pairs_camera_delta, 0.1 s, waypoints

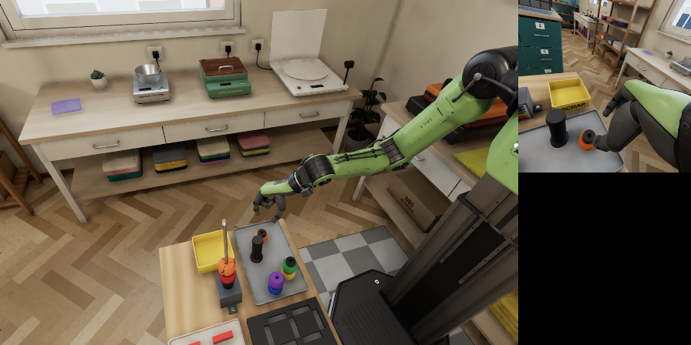R 21 131 883, -21 87 44, -89 -36 28, 24, tips 14 20 124, 15 74 125, 6 43 74, -10 40 66. Base. Camera 815, 5 -72 -69

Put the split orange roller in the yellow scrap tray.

position x=+4 y=-28 z=-24 rotation rx=-0.1 ry=+0.3 rz=+0.1 grip=-1 thumb thumb_x=+0 thumb_y=+0 thumb_z=+0 index index_x=+0 index_y=-1 index_z=+0 middle middle_x=+0 middle_y=+0 middle_z=-1 ring ring_x=+0 ring_y=+0 ring_z=-1 | base forward=+0 left=+0 turn_left=+0.0
